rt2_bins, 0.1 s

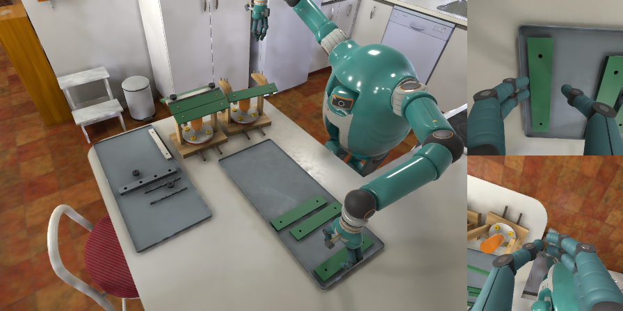R 344 -397 316, 0 0 -100, -85 -53 0, 3, tips 0 -11 145, 12 10 147, -12 10 146. L 507 555 52, 0 1 -100, 18 -98 -1, 51, tips 0 34 146, 12 -33 146, -12 -33 146. Base. Camera 953 853 874, -26 -68 -69, -93 36 0

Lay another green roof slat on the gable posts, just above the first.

0 128 128 128 128 128 128 247 128 128 128 128 128 128 128 128 128 126 126 126 126 127 130 152 128 128 128 128 128 128 128 128 128 128 128 128
